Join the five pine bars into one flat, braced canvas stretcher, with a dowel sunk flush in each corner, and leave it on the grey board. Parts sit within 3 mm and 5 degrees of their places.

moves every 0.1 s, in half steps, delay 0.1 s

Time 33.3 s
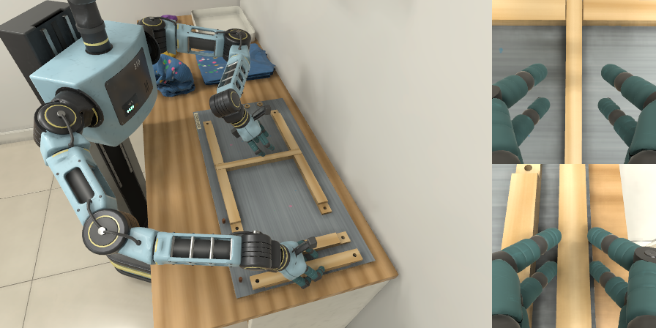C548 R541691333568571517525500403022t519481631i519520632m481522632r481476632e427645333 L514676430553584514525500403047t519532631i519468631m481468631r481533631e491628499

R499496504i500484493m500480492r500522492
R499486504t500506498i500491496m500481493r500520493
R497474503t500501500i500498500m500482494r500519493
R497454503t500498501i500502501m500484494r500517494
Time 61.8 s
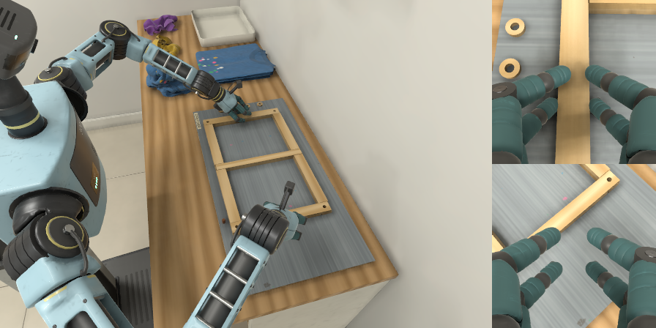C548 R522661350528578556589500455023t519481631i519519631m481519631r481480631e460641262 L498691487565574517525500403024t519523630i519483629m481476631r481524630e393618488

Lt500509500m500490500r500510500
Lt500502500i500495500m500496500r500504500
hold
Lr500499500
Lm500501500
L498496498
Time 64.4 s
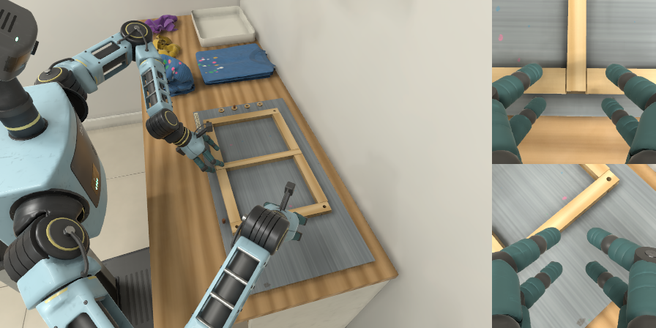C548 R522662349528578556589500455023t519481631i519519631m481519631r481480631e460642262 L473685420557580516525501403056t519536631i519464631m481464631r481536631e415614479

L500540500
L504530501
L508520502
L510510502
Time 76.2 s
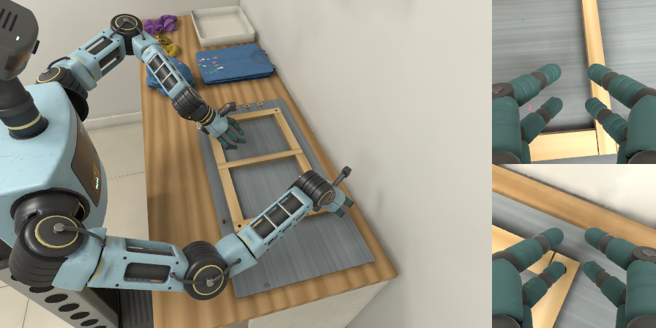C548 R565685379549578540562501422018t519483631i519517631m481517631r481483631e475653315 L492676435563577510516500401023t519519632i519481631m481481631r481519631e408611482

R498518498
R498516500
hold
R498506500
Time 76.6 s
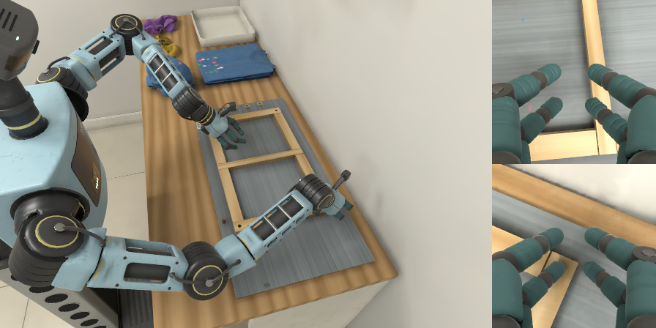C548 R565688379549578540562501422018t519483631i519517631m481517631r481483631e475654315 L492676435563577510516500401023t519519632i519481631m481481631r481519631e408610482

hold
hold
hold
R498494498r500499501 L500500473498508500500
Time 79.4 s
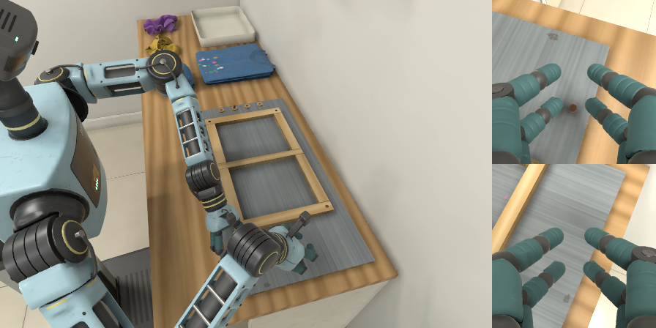C548 R528662331549578540562501422018t519483631i519517631m481517631r481483631e452660267 L493686339538571440416500446023t519519632i519481631m481481631r481519631e445614435

hold
L497506503
L497514505
L497520505
L497522503t500494500i500505500m500505500r500495500
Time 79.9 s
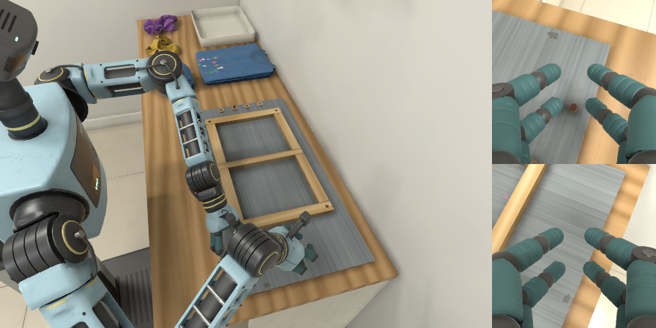C548 R528662331549578540562501422018t519483631i519517631m481517631r481483631e452660267 L493687339538571441416500446023t519519632i519481631m481481631r481519631e445615436

L497520503
L498516502t500494500i500506500m500506500
Lt500494499i500506500m500506500r500495500
Lt500494500i500506500m500505500r500495501
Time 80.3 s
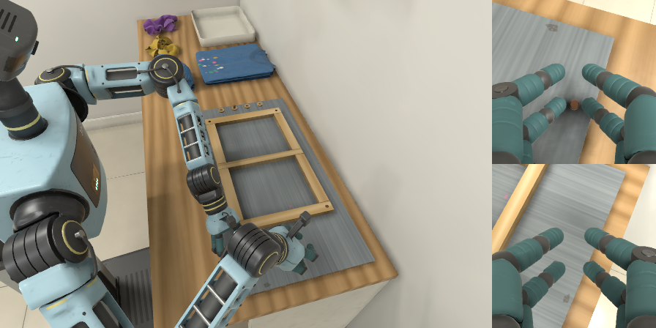C548 R528662331549578540562501422018t519483631i519517631m481517631r481483631e452660267 L493691339538571441416500446013t519514632i519485631m481485631r481515631e445618436

Lt500494500i500506500m500506500r500495500
Lt500495500i500506500m500506500r500495500
L496488501t500495500i500506500m500501500r500500499
L496476501t500498499i500503499m500505498r500495498
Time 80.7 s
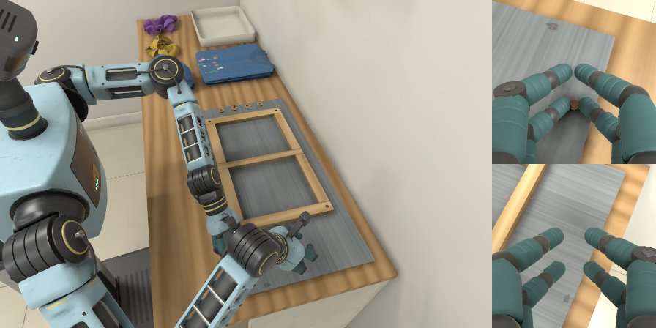C548 R528662331549578540562501422018t519483631i519517631m481517631r481483631e452660267 L493691339538571441416500446000t519507631i519492631m481489632r481512632e445618436

L497458505500498500500t500497498i500504497m500507496r500493497
L497446514500494500500t500498498i500504497m500507497
L498452538500482500500
L497464561500470500500
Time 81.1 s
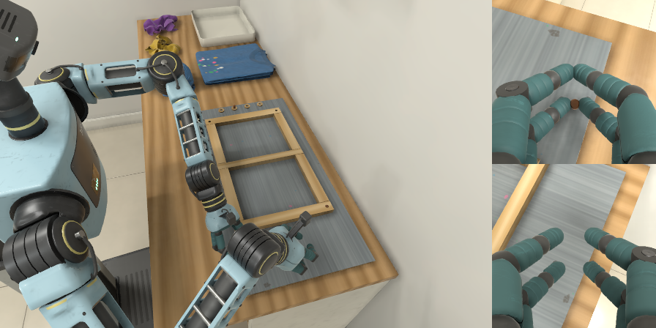C548 R528662331549578540562501422018t519483631i519517631m481517631r481483631e452660267 L493685341539571441417500445000t519506631i519493631m481490631r481512631e444614438

L497478579500462500500e480506563
L497488587500458500500e478510563
L496494589500456500500e477514558
L496498583500458498500e478520552
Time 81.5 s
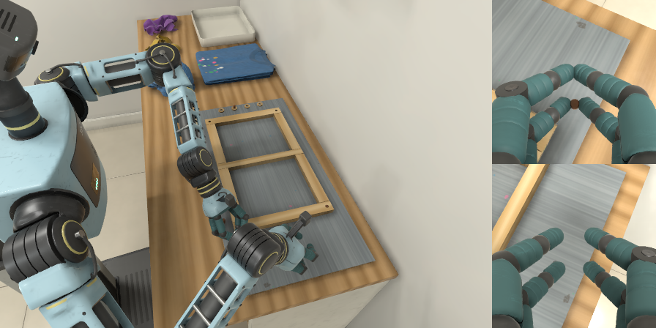C548 R528662331549578540562501422018t519483631i519517631m481517631r481483631e451659267 L493681353550571450430500429000t519506631i519493631m481490631r481512631e440615449

Re503504503 L497512567500466498500e481522539
L498524547500476500500
L498524526
L497514512500494500500
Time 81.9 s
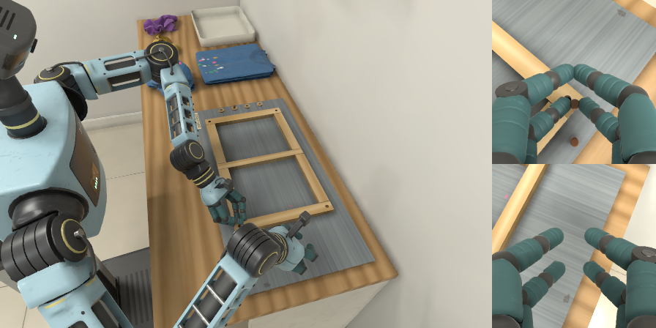C548 R528662331549578540562501422018t519483631i519517631m481517631r481483631e452659267 L493683363558571459443500418000t519506631i519493630m481490631r481512631e438618454

hold
hold
hold
hold
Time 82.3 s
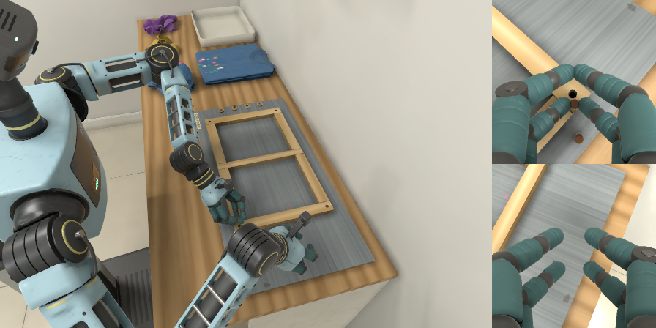C548 R528662331549578540562501422018t519483631i519517631m481517631r481483631e452660267 L493685364559571461445500417000t519506631i519493630m481490631r481512631e438619454

L512500494
L523500489
L523502489
L512504492
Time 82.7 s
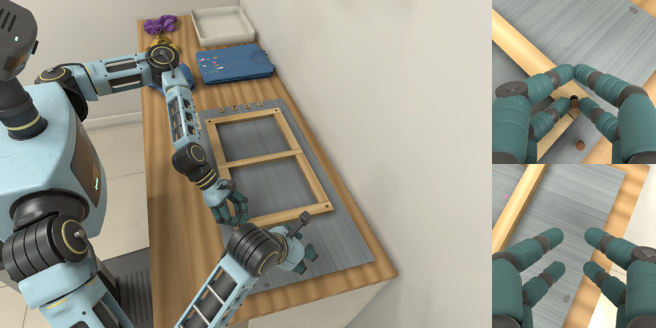C548 R528662331549578540562501422018t519483631i519517631m481517631r481483631e452660267 L495685363559571461445500417000t519506631i519493630m481490631r481512631e438620453

L502508498
L500510502
L498510502
L498510502m500506498
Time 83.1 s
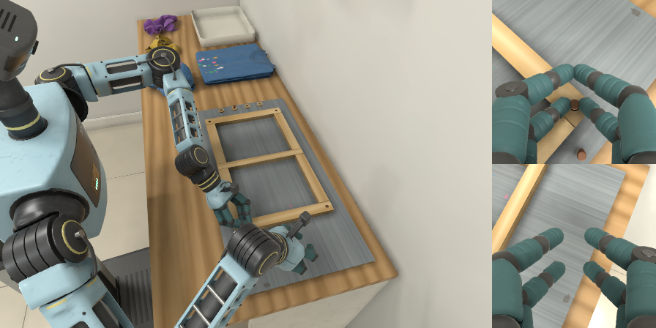C548 R528662331549578540562501422018t519483631i519517631m481517631r481483631e452660267 L496686363559571461445500417000t519506631i519493630m481490631r481512631e439620452

Lt500501499i500500499m500503498r500496498
Lt500507500i500494500m500497499r500501499
Lt500510501i500491501m500494500r500505500
Lt500509501i500491501m500494500r500505500
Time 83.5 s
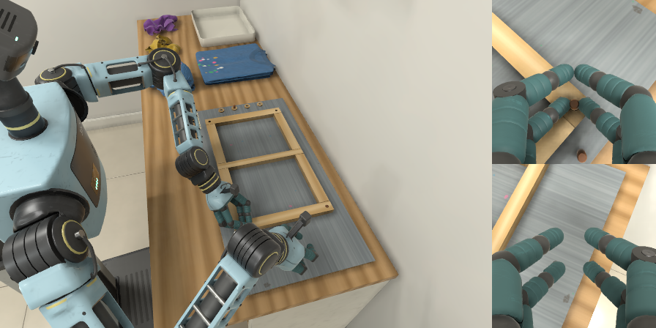C548 R528662331549578540562501422018t519483631i519517631m481517631r481483631e452660267 L496687363559571461445500417003t519510630i519491630m481488631r481513631e439621452

Lm500495500
hold
Lm500499500
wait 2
L498496502
L498484502
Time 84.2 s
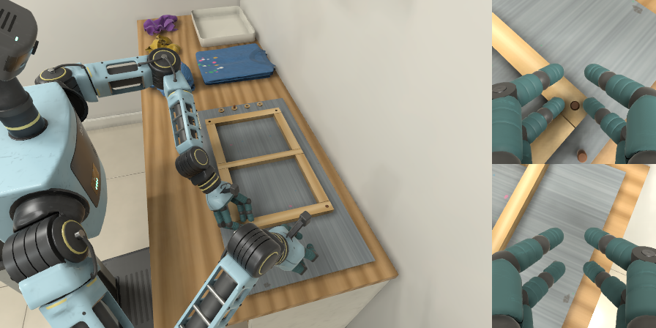C548 R528662331549578540562501422018t519483631i519517631m481517631r481483631e452660267 L496687363559571461445500417018t519517631i519483631m481483631r481517631e439621452

L500472502
L506472512
L514484522
L514498522
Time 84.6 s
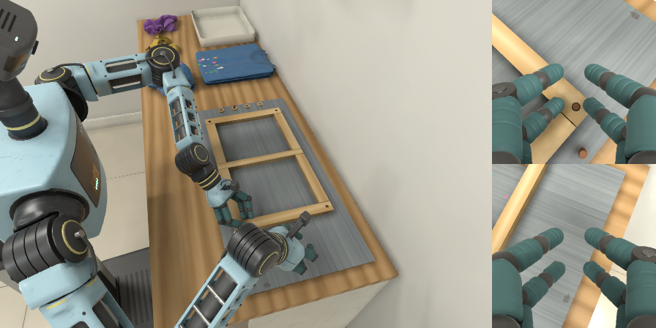C548 R528662331549578540562501422018t519483631i519517631m481517631r481483631e452660267 L497684364559571461445500417018t519517631i519483631m481483631r481517631e439619453

L511512517
L503518507
L499520504
L498518502
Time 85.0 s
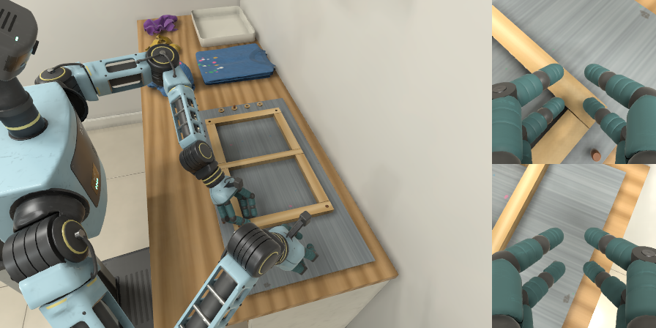C548 R528662331549578540562501422018t519483631i519517631m481517631r481483631e452660267 L499686366559571461445500417018t519517631i519483631m481483631r481517631e438620453

L498516502
L498512502
hold
hold
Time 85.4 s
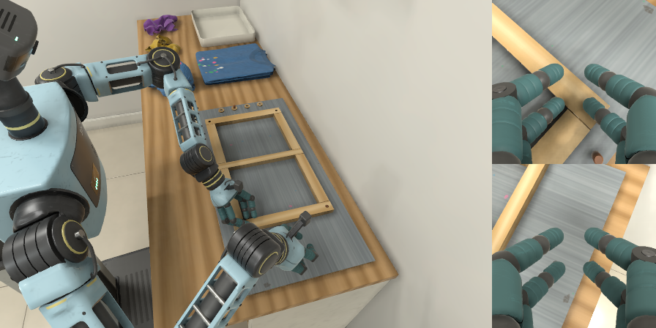C548 R528662331549578540562501422018t519483631i519517631m481517631r481483631e452660267 L499688366559571461445500417018t519517631i519483631m481483631r481517631e438622453

hold
L498492502
L496482501t500503500i500497500m500498500r500503501
L485470503502494502500r500504501e502474500
L470464506503488505500r500503500
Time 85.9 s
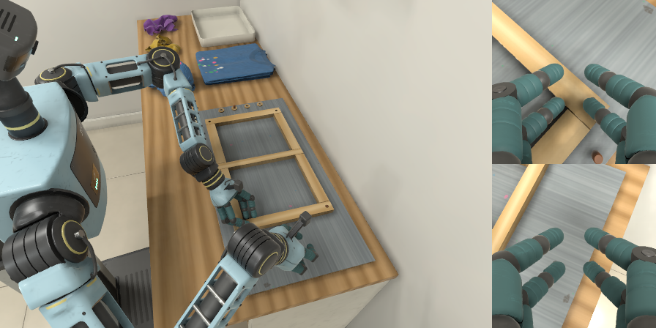C548 R528662331549578540562501422018t519483631i519517631m481517631r481483631e452660267 L499687366559571461445500417020t519518631i519482631m481482631r481518631e438620453

L445472508506476510500i500499500r500501500
L430486511507468514500m500499500
L432508509507470514500
L447524509506478510500
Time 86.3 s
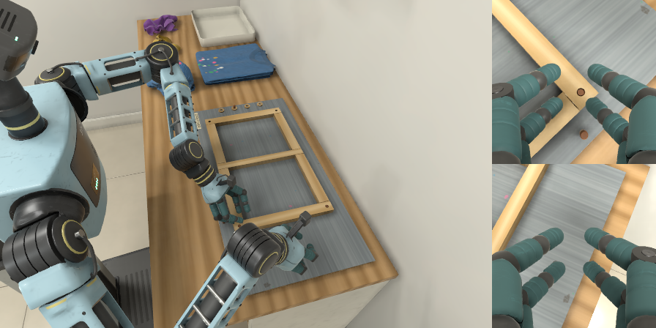C548 R528662331549578540562501422018t519483631i519517631m481517631r481483631e452660267 L491683367559575471456500410023t519520631i519480631m481481631r481520631e438618453

L468524505505486505500
L483516502
hold
hold
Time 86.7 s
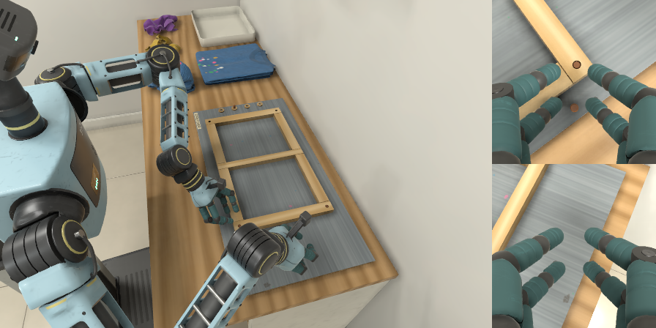C548 R528662331549578540562501422018t519483631i519517631m481517631r481483631e452660267 L486687368559578477463500407023t519520631i519480631m481480631r481520631e439619452

hold
hold
L496506501
L494514501
L493520503
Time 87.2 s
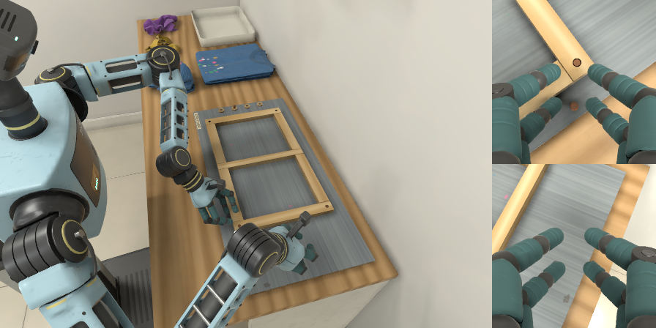C548 R528662331549578540562501422018t519483631i519517631m481517631r481483631e452660267 L485688368559578477463501407023t519520631i519480631m481480631r481520631e439620452

L496522501t500495500i500506500m500506500r500494500
L498520502
L498514502t500495500r500494500
L498508502t500495500i500506500m500506500r500494500
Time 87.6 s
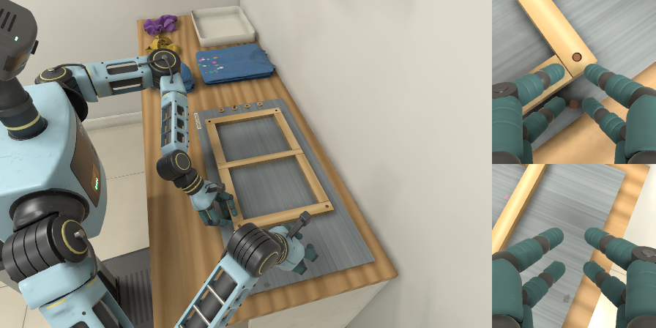C548 R528662331549578540562501422018t519483631i519517631m481517631r481483631e452660267 L485691368559578477463501407014t519515631i519485631m481485631r481515631e439622451

Lt500495500i500506500m500506500r500494500
Lt500495500i500506500m500506500r500494500
Lt500495500i500506500m500501500r500499500
L498490502t500495500i500506500
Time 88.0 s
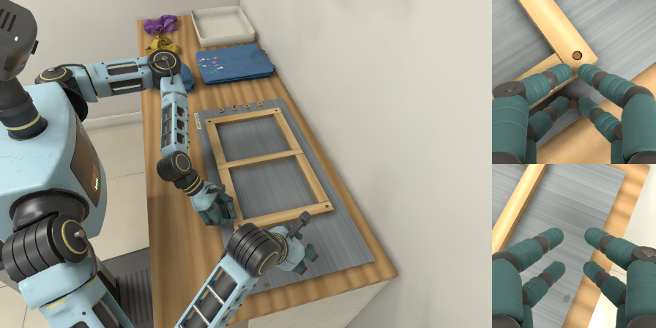C548 R528662331549578540562501422018t519483631i519517631m481517631r481483631e452660267 L485691368559578477463501407003t519510631i519491631m481488632r481511632e439623451

L498476502t500495500
L498454502t500498499i500504498m500508497r500492497e499468506
Re500496498 L498438508500498500500t500498498i500504497m500509497r500491497e495456511
L494432538500492500500t500497498i500506497m500510497r500490497
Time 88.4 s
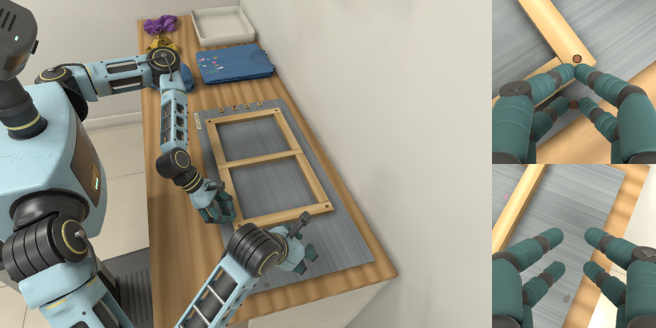C548 R528662331549578540562501422018t519483631i519517631m481517631r481483631e452660267 L485687368559578477463501407000t519507631i519494632m481489632r481511632e439621452

L490440574500484500500
L485458605500476500500
L482478627500472500500
L480490637500470500500
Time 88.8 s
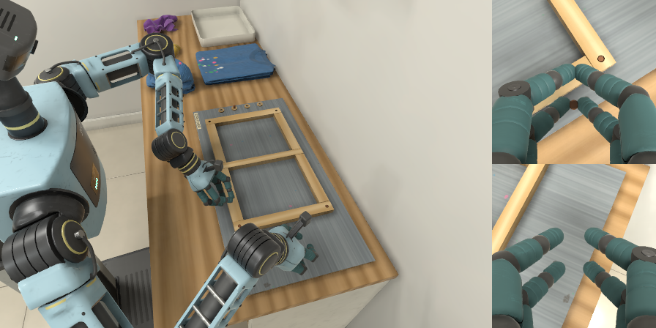C548 R528662331549578540562501422018t519483631i519517631m481517631r481483631e452659267 L483678382561578484474500404000t519507631i519494631m481489632r481511632e432614463

L479498641500468500500e420492583
L479500641500468500500
L479500641500468500500
L479500641500468500500
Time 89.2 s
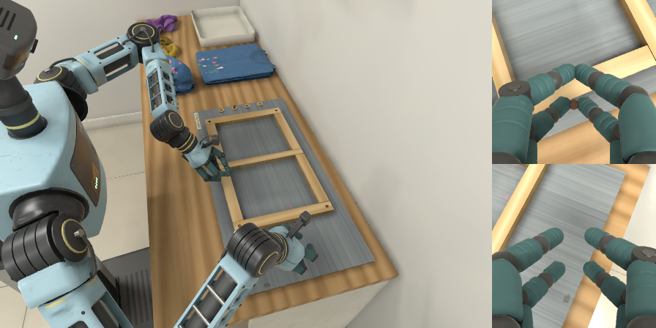C548 R528662331549578540562501422018t519483631i519517631m481517631r481483631e451659267 L481678402563577492488500401000t519507631i519494631m481489632r481511632e422613473

L476500642502468500500
L476500642502470500500i500504498
L474500642502470500500
L472500641500470500500e383504535
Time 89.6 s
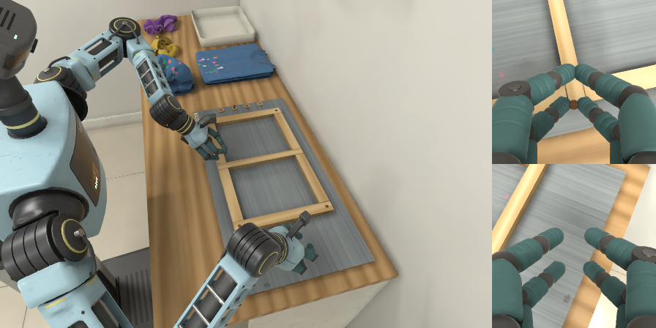C548 R528662331549578540562501422018t519483631i519517631m481517631r481483631e451659267 L478678425563577503505500400000t519507631i519494631m481489632r481511632e405614484

L471500639500468500500t500498499
L469500637500468500500
L467500636502468500500
L463500637502470500500
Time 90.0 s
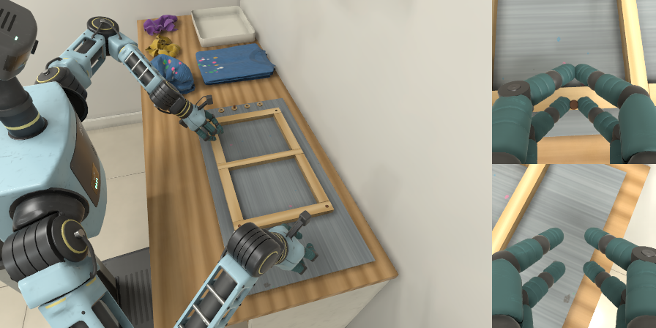C548 R528662331549578540562501422018t519483631i519517631m481517631r481483631e452659267 L473678450562577515524499403000t519507631i519494631m481489632r481511632e381616490

L460502634502470500500
L459508630500470500500
L461518618500472500500
L471532586500478500500
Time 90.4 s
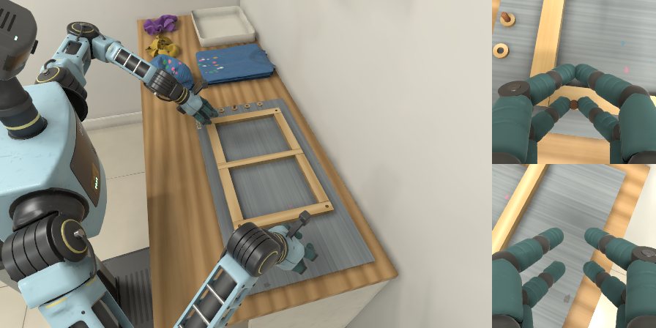C548 R528662331549578540562501422018t519483631i519517631m481517631r481483631e452659267 L467679472558578524539499408000t519507631i519494631m481489632r481511632e366619489

L480542551
L491536523
hold
hold
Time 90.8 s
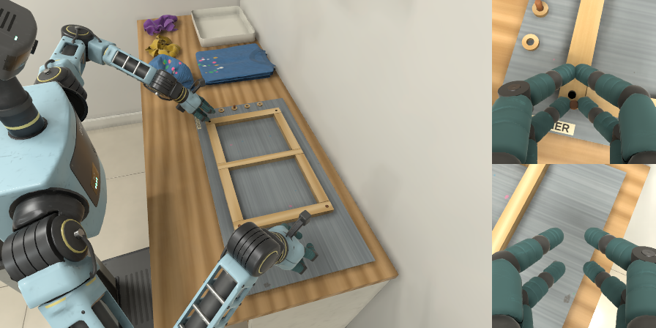C548 R528662331549578540562501422018t519483631i519517631m481517631r481483631e452659267 L464684478557578527544499410000t519507631i519494631m481489632r481511632e364620488

hold
Lt500498499
hold
hold
Li500503498
L498498498
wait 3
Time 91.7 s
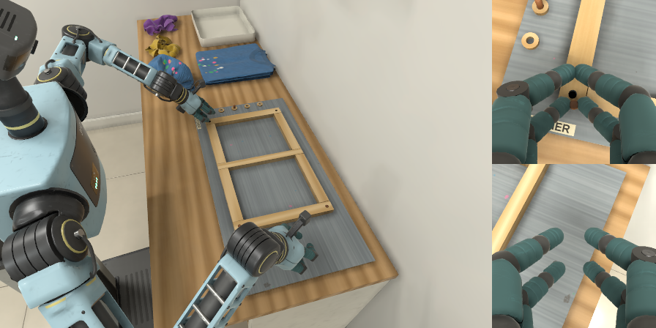C548 R528662331549578540562501422018t519483631i519517631m481517631r481483631e452659267 L464685478557578528544500410000t519507631i519494630m481489632r481511632e364621488

hold
hold
hold
hold
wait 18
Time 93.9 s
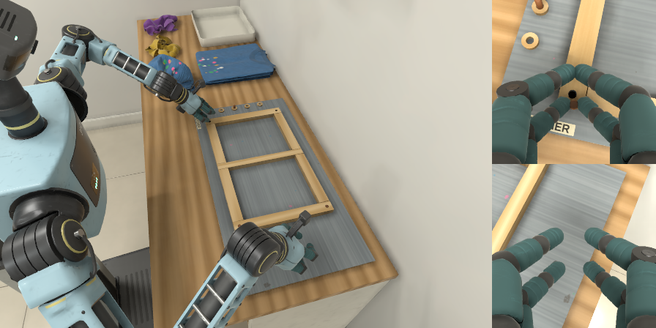C548 R528662331549578540562501422018t519483631i519517631m481517631r481483631e452659267 L464685478557578528544500410000t519507631i519494630m481489632r481511632e364621488

hold
hold
hold
hold
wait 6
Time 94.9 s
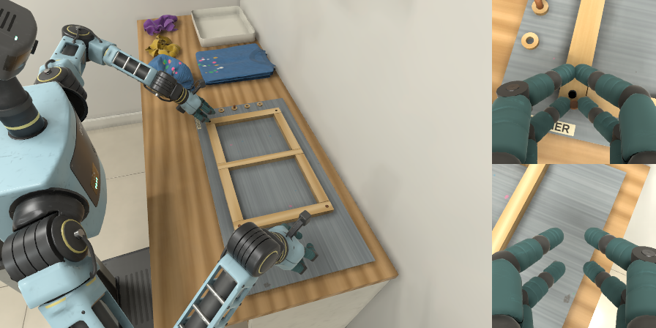C548 R528662331549578540562501422018t519483631i519517631m481517631r481483631e452659267 L464685478557578528544500410000t519507631i519494630m481489632r481511632e364621488

hold
hold
hold
hold
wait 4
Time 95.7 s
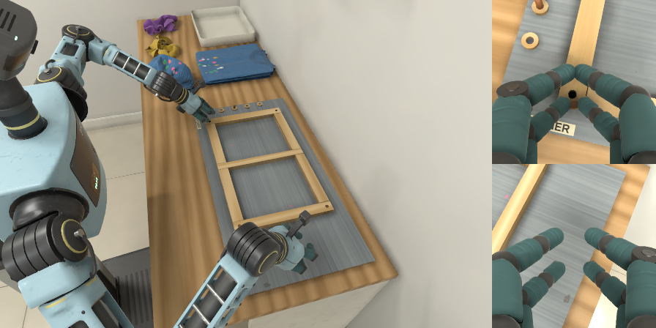C548 R528662331549578540562501422018t519483631i519517631m481517631r481483631e452659267 L464685478557578528544500410000t519507631i519494630m481489632r481511632e364621488

hold
hold
hold
hold
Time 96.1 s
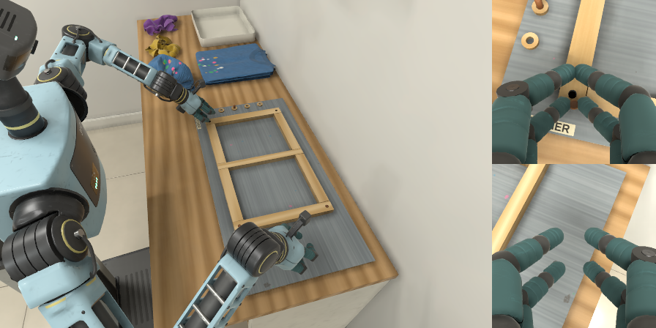C548 R528662331549578540562501422018t519483631i519517631m481517631r481483631e452659267 L464685478557578528544500410000t519507631i519494630m481489632r481511632e364621488

hold
hold
hold
hold
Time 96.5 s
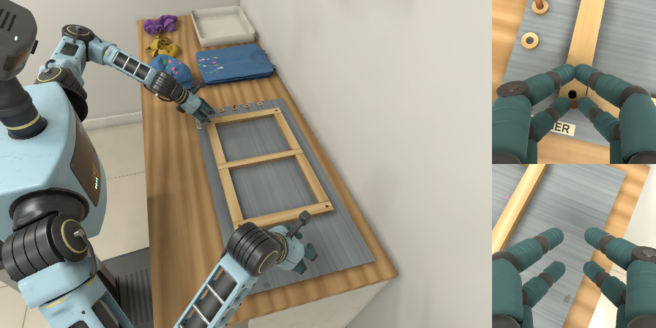C548 R528662331549578540562501422018t519483631i519517631m481517631r481483631e452659267 L464685478557578528544500410000t519507631i519494630m481489632r481511632e364621488

hold
hold
hold
hold
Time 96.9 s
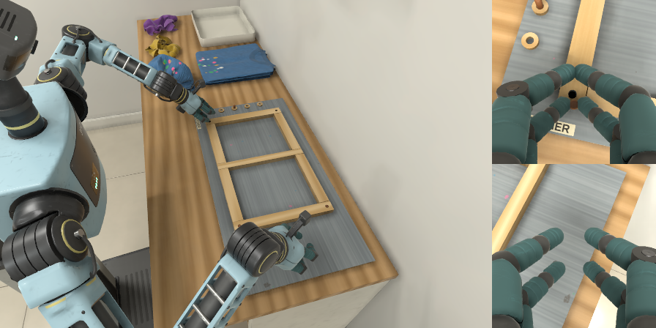C548 R528662331549578540562501422018t519483631i519517631m481517631r481483631e452659267 L464685478557578528544500410000t519507631i519494630m481489632r481511632e364621488

hold
hold
hold
hold
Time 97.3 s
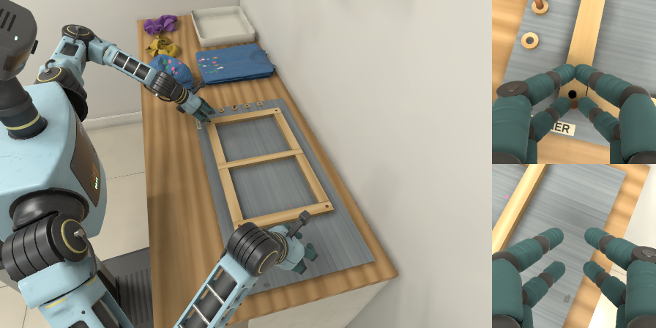C548 R528662331549578540562501422018t519483631i519517631m481517631r481483631e452659267 L464685478557578528544500410000t519507631i519494630m481489632r481511632e364621488

hold
hold
hold
hold
hold
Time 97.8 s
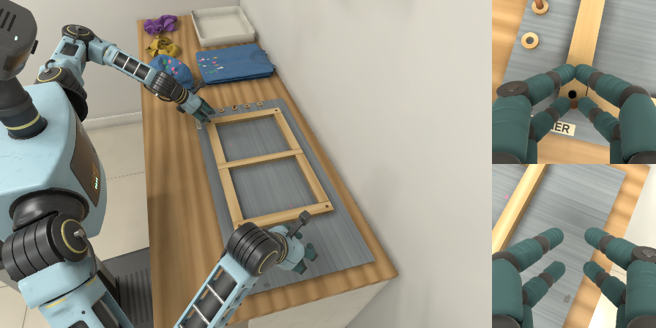C548 R528662331549578540562501422018t519483631i519517631m481517631r481483631e452659267 L464685478557578528544500410000t519507631i519494630m481489632r481511632e364621488

hold
hold
hold
hold
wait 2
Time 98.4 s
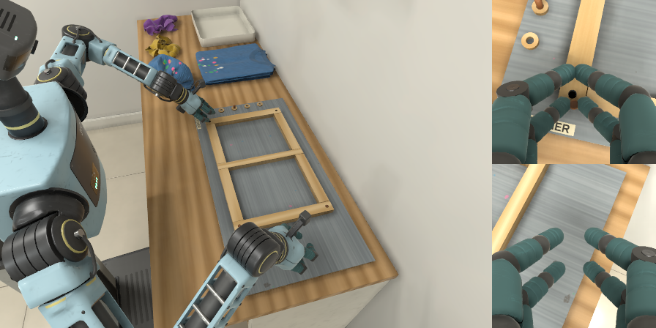C548 R528662331549578540562501422018t519483631i519517631m481517631r481483631e452659267 L464685478557578528544500410000t519507631i519494630m481489632r481511632e364621488

hold
hold
hold
hold
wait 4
